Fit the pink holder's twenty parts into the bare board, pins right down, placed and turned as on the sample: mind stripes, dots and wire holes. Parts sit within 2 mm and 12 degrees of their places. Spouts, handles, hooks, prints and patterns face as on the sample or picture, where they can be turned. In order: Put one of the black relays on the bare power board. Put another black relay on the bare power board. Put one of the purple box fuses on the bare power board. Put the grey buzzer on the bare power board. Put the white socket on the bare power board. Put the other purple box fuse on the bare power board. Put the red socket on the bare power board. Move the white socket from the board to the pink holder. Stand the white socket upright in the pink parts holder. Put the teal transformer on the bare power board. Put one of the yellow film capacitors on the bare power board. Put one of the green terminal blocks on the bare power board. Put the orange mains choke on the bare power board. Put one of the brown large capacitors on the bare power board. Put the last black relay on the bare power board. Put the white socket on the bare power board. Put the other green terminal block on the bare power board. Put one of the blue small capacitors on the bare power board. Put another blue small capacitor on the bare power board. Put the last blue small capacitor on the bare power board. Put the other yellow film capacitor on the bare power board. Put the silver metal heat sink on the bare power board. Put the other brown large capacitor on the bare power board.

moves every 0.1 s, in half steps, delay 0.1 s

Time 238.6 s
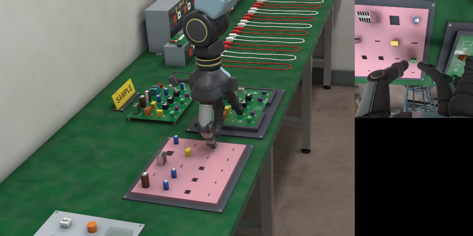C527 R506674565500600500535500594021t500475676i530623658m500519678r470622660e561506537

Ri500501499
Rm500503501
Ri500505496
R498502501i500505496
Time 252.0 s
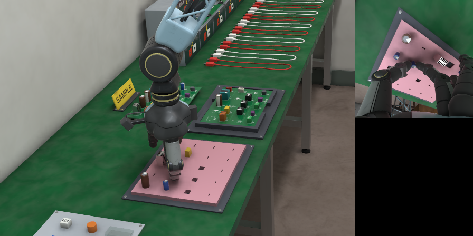C527 R481678534499600505483495598009t500482676i530613666m500514678r470612667e553517519

R500470500
R503460503
R506456511
R514462529
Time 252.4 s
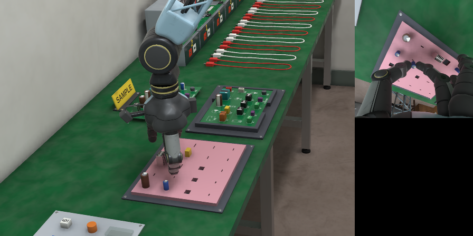C527 R482671535499600505484495599009t500482676i530611667m500514678r470611667e557513520

R524470553
R538482576500500500500
R543492591
R547500598e510480549
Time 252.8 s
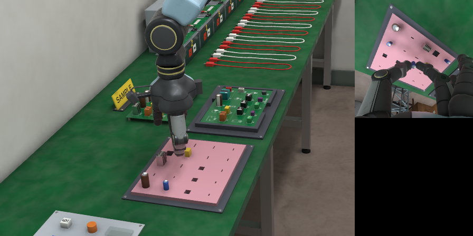C527 R487666547499600505483495598009t500482676i530611667m500514678r470611667e561507528

R548500602e509484552
R548500602e510484556
R548498602e509484558
R548500602500498500500e509486558
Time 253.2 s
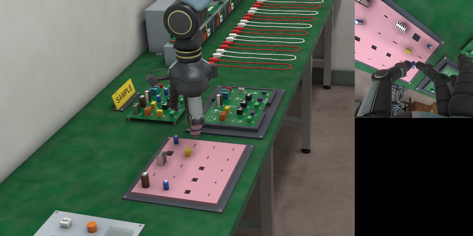C527 R497666568498600505483495598009t500482676i530611667m500514678r470611667e563504540

R548500602
R548500602
R548500602
R548500602
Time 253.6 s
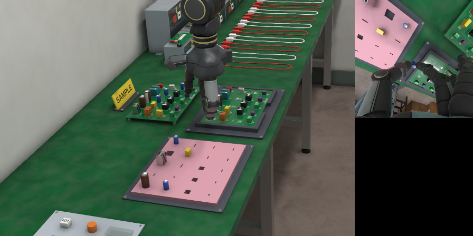C527 R507666589498600505482495598009t500482676i530611667m500514678r470611667e565501554

R548500602
R548500602
R548500602
R545504599
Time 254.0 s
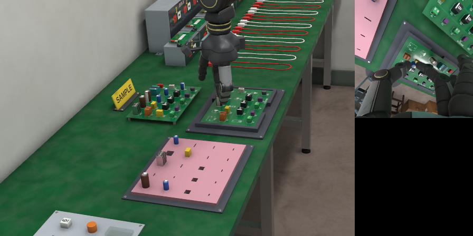C527 R517666611498600505482495598009t500482676i530611667m500514678r470611667e568501567

R543510591
R535518575502498499500
R525528551
R514532529
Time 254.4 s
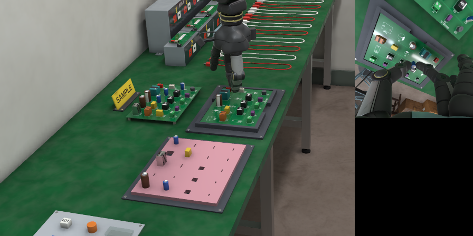C527 R525669629498600505482495598009t500482676i530611667m500514678r470611667e568503579

R506532513
R501524502
R499516498
R500506500
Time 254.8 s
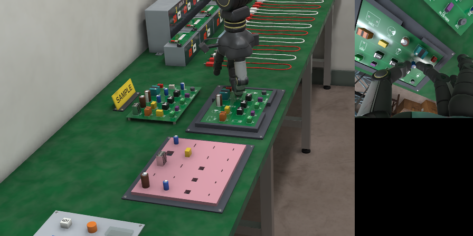C527 R526674631498600505481495598009t500482676i530611667m500514678r470611667e566506582

hold
hold
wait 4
R499502498
R499504498
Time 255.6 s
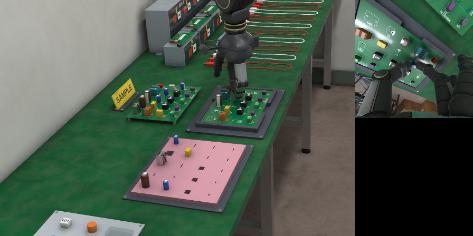C527 R526675631498600505482494598009t500482676i530611667m500514678r470611667e565506582

R499504498497500499500
hold
R500504500
R500506500
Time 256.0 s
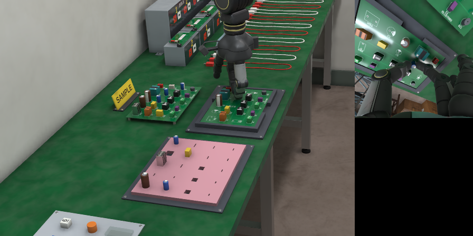C527 R526676631499600504481496598009t500482676i530611667m500514678r470611667e564507583

R500506500
R500504500
hold
hold
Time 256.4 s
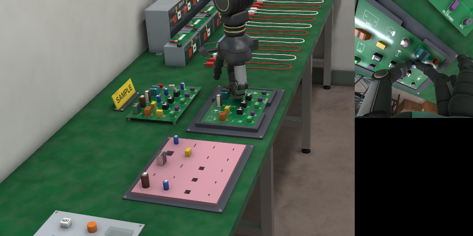C527 R526677631499600504481496598009t500482676i530611667m500514678r470611667e564508583

hold
Rt500501500m500498499
Rt500501500m500499500
Rt500499500m500501500
hold
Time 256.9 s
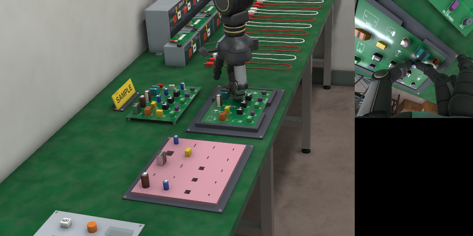C527 R526677631499600504481496598010t500482676i530611667m500515678r470611667e564508583

Rt500498500m500501500
Rm500501500
Rt500497500m500503500
Rt500498500i500505497m500504500r500504497
Rt500499500i500509494m500503500r500509494
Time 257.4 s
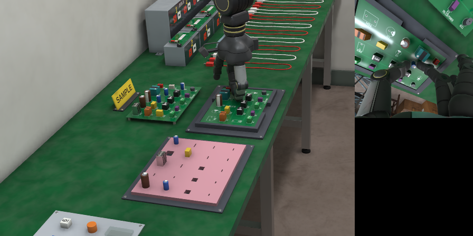C527 R526677631499600504481496598016t500479676i530612667m500518679r470612667e564508583

Ri500510492r500510492
Ri500508494r500508494
Ri500505495r500504496
R500496500i500503497
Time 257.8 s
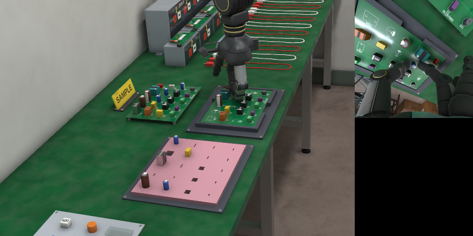C527 R526677631499600504481496598018t500479676i530622659m500520679r470620661e564508583

R500488500i500502498r500505496
R499476496
R497466490
R489462474500496500500
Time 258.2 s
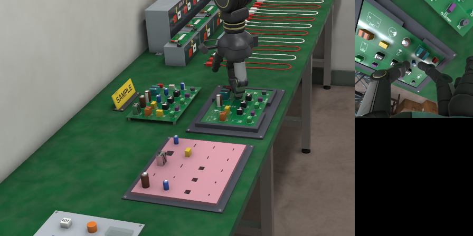C527 R526674630499600504482496598018t500479676i530625657m500520679r470624658e565506582

R478466452500492500500
R469476430500490500500
R459488413500488500500
R456496403500488500500
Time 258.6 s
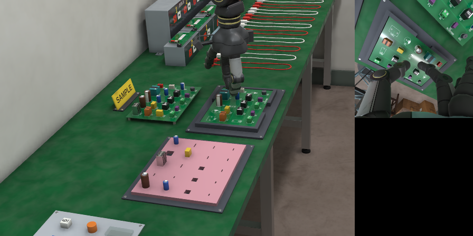C527 R521667619498600504476495597018t500479676i530625657m500520679r470625657e568502574

R452498400500488500500
R454498399500486500500
R454500399500486500500
R452500400500486500500
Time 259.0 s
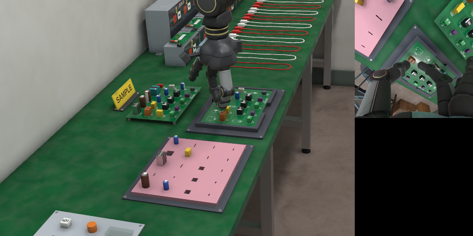C527 R510667595498600505466495594018t500479676i530625657m500520679r470625657e566501558

R452500400500486500500
R454500399498486501500
R456500399498488501500
R454500399500488500500
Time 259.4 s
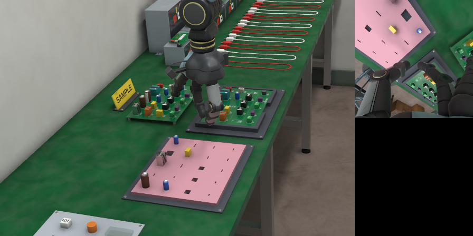C527 R500667574498600504457495590018t500479676i530625657m500520679r470625657e564503547

R454500399500486500500
R452500400500486500500
R453500402498486501500
R452500400498486501500
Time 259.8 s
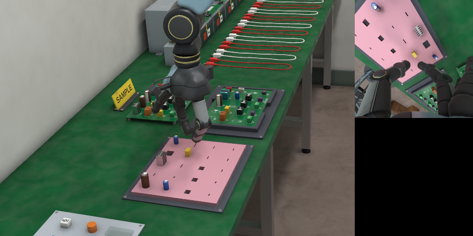C527 R491667553498600504448495585018t500479676i530625657m500520679r470625657e561506536

R454500399498486501500
R455500401501486502500
R456502405501488502500
R462506418500490500500e488524456
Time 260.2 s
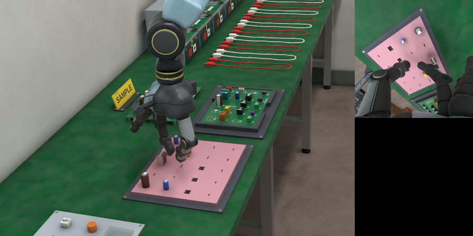C527 R481667532497600504440495580018t500479676i530625657m500520679r470625657e559510526

R472514440498492501500e485524467
R483520461
R492520482
R498516494500498500500
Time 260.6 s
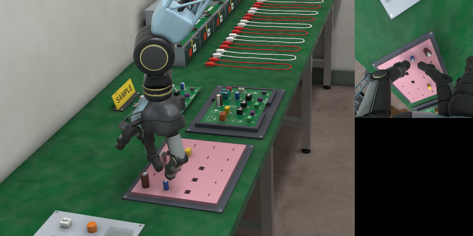C527 R477671522497600504437495578018t500479676i530625657m500520679r470625657e556514520

R500510500
hold
R501502502
hold
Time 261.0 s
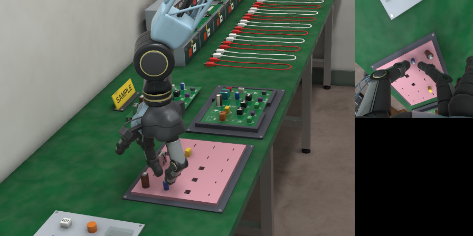C527 R477672522497600504436495577018t500479676i530625657m500520679r470625657e555515520

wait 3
R500502500
R502504499
R502510499
R502516499499500503500
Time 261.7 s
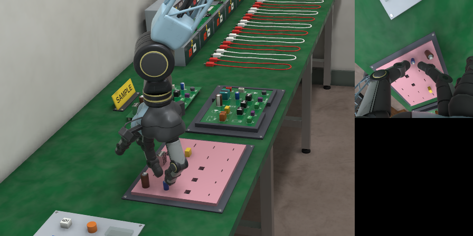C527 R477673522497600504436495577018t500479676i530625657m500520679r470625657e554516520

R500520500
R500518500
R499512498
R500508500
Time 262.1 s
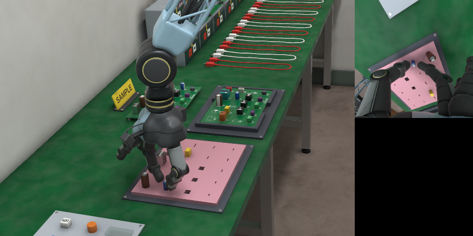C527 R477677522496600503437495577018t500479676i530625657m500520679r470625657e552518520

hold
hold
hold
Rt500502500m500497500
Rt500505500m500494500
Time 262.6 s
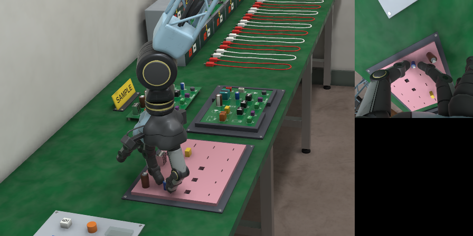C527 R477678522496600503437495577017t500479676i530625657m500519679r470625657e552518520

Rt500505500
Rt500505500m500494499
Rt500501500m500497499
Rt500503499i500496504m500494498r500497503
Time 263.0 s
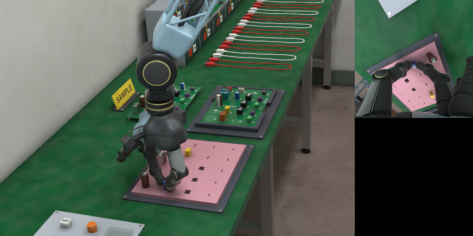C527 R477678522496600503437495577009t500482676i530625657m500515679r470625657e552518520

Ri500494505r500494505
Rt500504498i500493506m500493497r500494505
Ri500492506m500494498r500495504
Ri500492506r500494504
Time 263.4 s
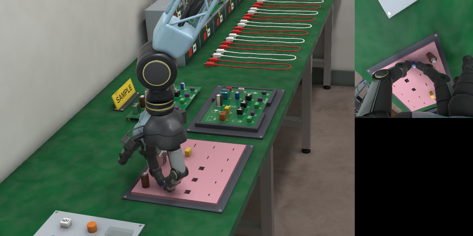C527 R477678522496600503437495577008t500483676i530617663m500514678r470619662e552518520

hold
Ri500496503r500494504
R500496500
R500490500
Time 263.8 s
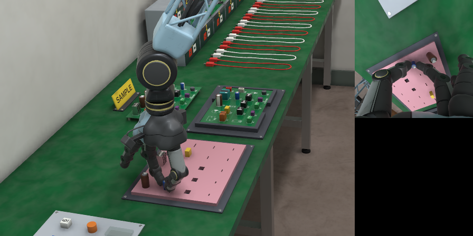C527 R477678522496600503437495577008t500483676i530611667m500515679r470612666e552518520

R502476499
R503466501
R504458507500498500500
R508458518500492500500
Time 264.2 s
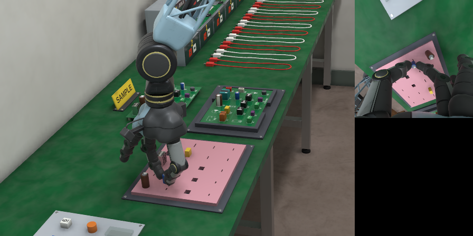C527 R477671523496600503436495577008t500483676i530611668m500515679r470611667e556514521

R518466541500482500500
R529476564501470497500
R539488586501462497500
R544496597500456500500
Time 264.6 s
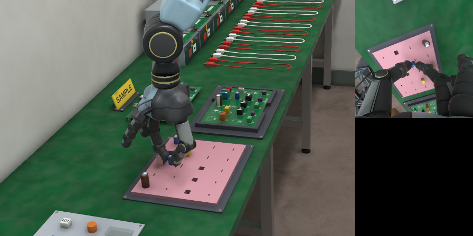C527 R483666535496600503422495563008t500483676i530611668m500515679r470611667e560508531

R548500602500454500500
R546500603499454498500
R546500601499454498500
R545498599500454500500
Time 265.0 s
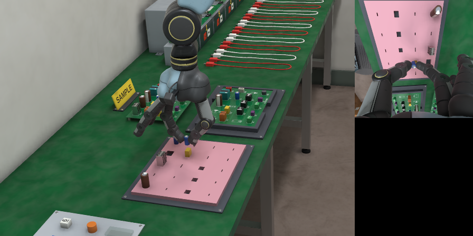C527 R492666556495600501406495533008t500483676i530611668m500515679r470611667e564503550

R546498596500456500500
R546500594501456497500
R542500596502456499500e520492554
R544500597500456500500e517494539
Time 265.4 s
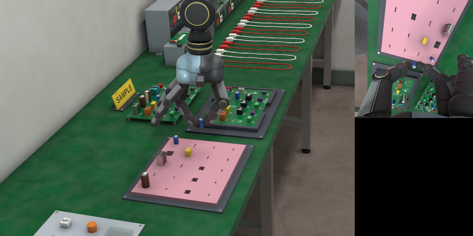C527 R501666576494600500400494501008t500483676i530611668m500515679r470611667e569500565

R543500593500458500500e516494535
R543500593501458497500e516496543
R541500592501458497500e520498554
R542500589500460500500e525500563
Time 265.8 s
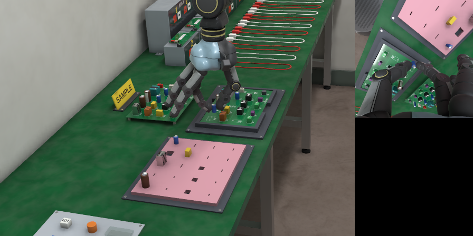C527 R510666596495600498405495470008t500483676i530611668m500515679r470611667e573499575

R541502587500460500500
R539506588502460499500
R536514583502462499500
R529524562500470500500
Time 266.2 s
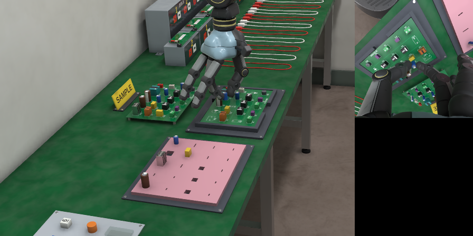C527 R518667614495600497417495444008t500483676i530611668m500515679r470611667e578500589

R519530540500482500500
R508532518500492500500
R502528508500496500500
R503520501
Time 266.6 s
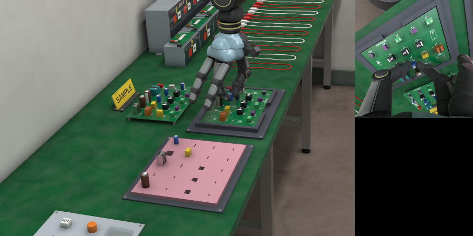C527 R521673619496600496422494437008t500483676i530611668m500515679r470611667e577503595

R500510500
R499504498
hold
hold
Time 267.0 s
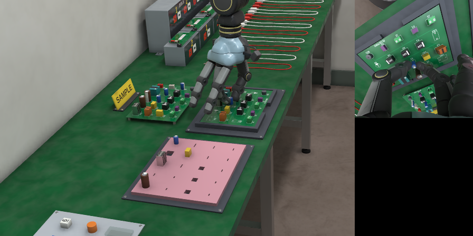C527 R521675619496600496423494437008t500483676i530611668m500515679r470611667e575505597

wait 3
R502504499
R502506499
R500506500
R500504500
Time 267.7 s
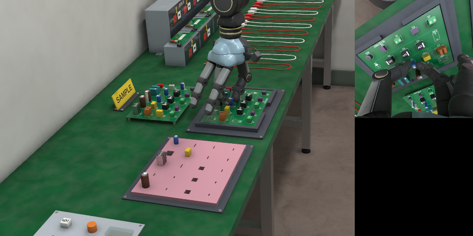C527 R521676619496600496423494437008t500483676i530611668m500515679r470611667e575506597

R500506500
hold
hold
hold
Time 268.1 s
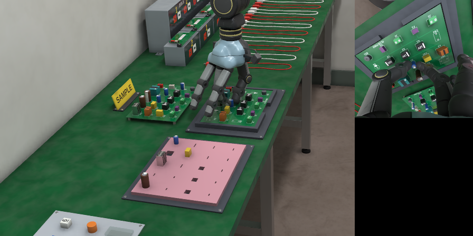C527 R521677619496600496423494437008t500483676i530611668m500515679r470611667e574506597

hold
hold
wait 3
Rt500502499m500495498
Rt500501500m500499500
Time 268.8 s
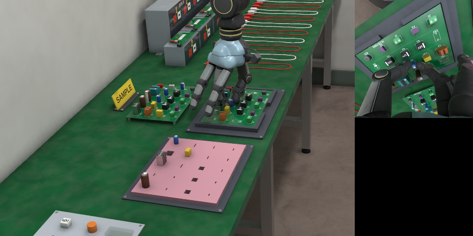C527 R521677619496600496423494437008t500483676i530611668m500515679r470611667e574506597

Rt500499500m500501500
hold
Rt500499500m500501500
Rt500499500m500501500
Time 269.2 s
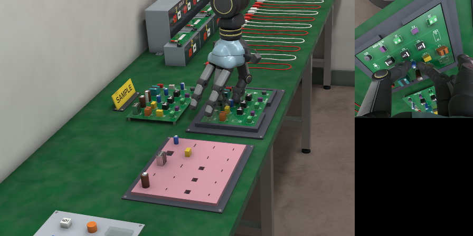C527 R521677619496600496423494437011t500482676i530611668m500516679r470611667e574506597

Rt500496500m500504500
hold
Rt500498500i500505496r500505497
Ri500509493r500509494
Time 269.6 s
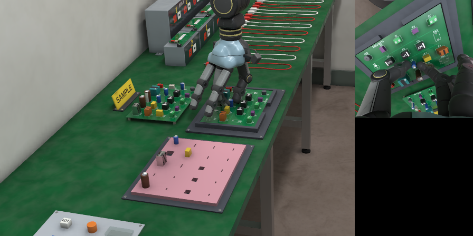C527 R521677619496600496423494437016t500479676i530611668m500519679r470611667e574506597

Ri500511492m500500499r500510493
Ri500509493r500507494
R500496500
R500486500r500504496
